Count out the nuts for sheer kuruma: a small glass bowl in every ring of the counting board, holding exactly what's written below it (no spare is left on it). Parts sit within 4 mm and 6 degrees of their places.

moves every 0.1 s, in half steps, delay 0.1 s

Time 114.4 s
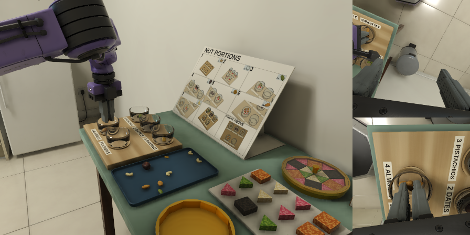C525 R443593442500600500576500565011e458511363 L410532474500600500432500573094e328469461

hold
R500512500
hold
hold
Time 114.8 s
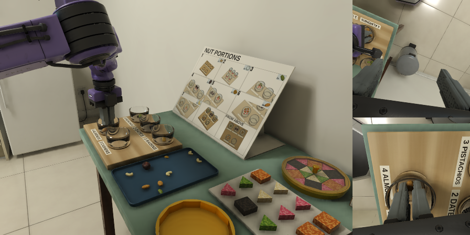C525 R443597442500600500576500565011e459514364 L410533474500600500432500573094e328469461

hold
R500500500500500500506
hold
hold
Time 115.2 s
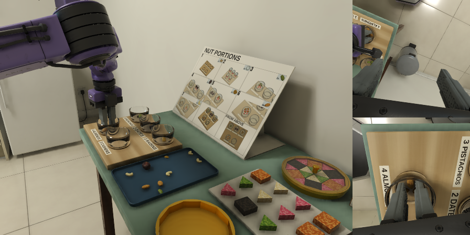C525 R443597442500600500576500565017e459514364 L410533474500600500432500573094e328469461

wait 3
R500470500
R501438497
R508406487500502500500
R519396471500504500500
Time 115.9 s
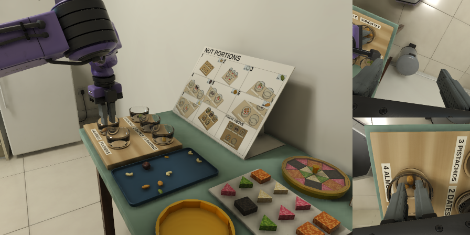C525 R443594442500600500576500565017e458513364 L410533474500600500432500573094e328469461

R544416438500506500500
R568446406500510500511
R590476377498512501500
R601490361498514501500
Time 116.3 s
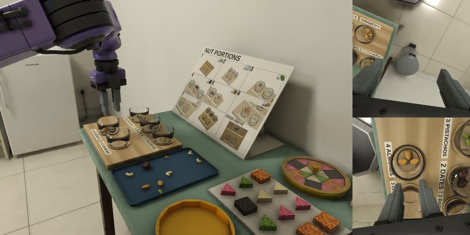C525 R450580432501600500578499563028e460506353 L410533474500600500432500573094e328469461

R607498352498514501500
R607500349498516501500
R607502349498516501500
R607506349498516501500
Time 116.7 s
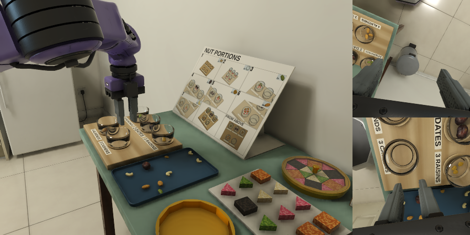C525 R467579410500600501583499556028e461507330 L410533474500600500432500573094e328469461

R606522350497514499500
R599542359497514499500
R583558382497512499500
R561562410497510499500
